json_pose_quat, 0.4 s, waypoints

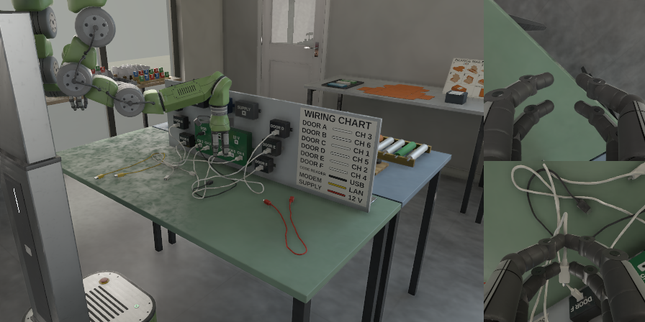R 410 -387 144, 0 -1 -100, 64 77 -1, 0, tips 19 -4 146, 18 5 146, -18 11 146, -18 -12 146. L 348 503 186, 0 0 -100, 72 69 0, 24, tips 19 20 147, 18 -20 147, -18 -20 147, -18 21 147. Base. Camera -581 -1344 665, 70 60 -37, 65 -76 0
{"right": {"position": [0.410, -0.387, 0.144], "rotation": [0.001, -0.339, -0.941, 0.004], "gripper": 0.000, "thumb": [0.019, -0.004, 0.146], "index": [0.018, 0.005, 0.146], "middle": [-0.018, 0.011, 0.146], "ring": [-0.018, -0.012, 0.146]}, "left": {"position": [0.348, 0.503, 0.186], "rotation": [0.003, 0.391, 0.920, -0.001], "gripper": 0.024, "thumb": [0.019, 0.020, 0.147], "index": [0.018, -0.020, 0.147], "middle": [-0.018, -0.020, 0.147], "ring": [-0.018, 0.021, 0.147]}, "base": [0.000, 0.000, 0.000]}

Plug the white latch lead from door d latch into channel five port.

{"right": {"position": [0.430, -0.341, 0.124], "rotation": [-0.001, -0.080, -0.997, 0.000], "thumb": [0.019, 0.028, 0.122], "index": [0.018, -0.038, 0.110], "middle": [-0.018, -0.034, 0.112], "ring": [-0.018, 0.032, 0.113]}, "left": {"rotation": [0.003, 0.391, 0.920, -0.002], "thumb": [0.019, 0.021, 0.147], "index": [0.018, -0.020, 0.146], "middle": [-0.018, -0.021, 0.147]}}
